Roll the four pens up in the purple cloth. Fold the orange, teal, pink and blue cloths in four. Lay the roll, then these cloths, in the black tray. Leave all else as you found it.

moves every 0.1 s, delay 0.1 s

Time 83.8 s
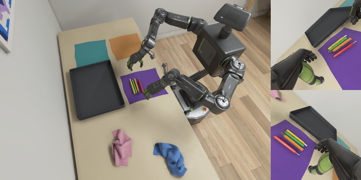C559 R497742446500600501408501461062t515508624i521584625m504587625r488585621l473586609e543691531 L524738390501600500598499522065t515494625i521413625m504413625r487412622l472413610e612701352

R471510490499490500500t500504500i500495500m500495500r500495500 L456514499499506501500t500497500i500505500m500505500r500505500l500503499
R472512490499491501500t500504500i500495500r500495500l500495500 L459516499500506501500t500491500i500505500r500505500l500504500e473507524
R477514492500494501500t500504500i500495500m500495500r500495500l500497500 L467517499500504501500t500497500i500504500m500505500r500505500l500505500e480507522
R483514494500496501500t500504500i500495500m500495500r500495500l500496500 L476517499500503502500t500496500i500505500m500505500l500506500e483508518
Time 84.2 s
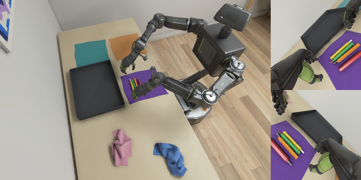C559 R484747442501600500415500447051t515513624i521578625m504580625r488579621l473580609e542697523 L505745389501600500599499512051t515487625i521421626m504420625r488420622l472419609e599704363

R488516496t500504500m500495500 L482519499t500496500i500505500m500505500r500505500
R491517497500498501500t500504500i500497500m500495500r500497500l500497500 L487520499500502501500m500505500r500504500l500503500
R494515498t500504500i500499500 L491516500t500499500i501501500m500501500
R497511498i500499500m500499500 L495512500t500496499i500503499m500502499
